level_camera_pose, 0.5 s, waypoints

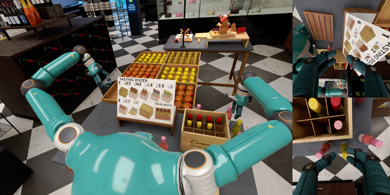R 445 658 616, 0 100 -2, 34 2 94, 26, tips 0 -22 146, 12 21 147, -12 21 147. L -291 475 778, 47 87 -15, 31 -1 95, 26, tips 0 22 146, 12 -21 147, -12 -21 147. Base. Camera 902, -7 61 79, 99 11 0
R611664404500600498534502594026t500500500i500500500m500500500 L427619444547587485531499595026t500500500i500500500m500500500 B500500500

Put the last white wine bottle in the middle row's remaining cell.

R621670403500600498531502595026i500499500
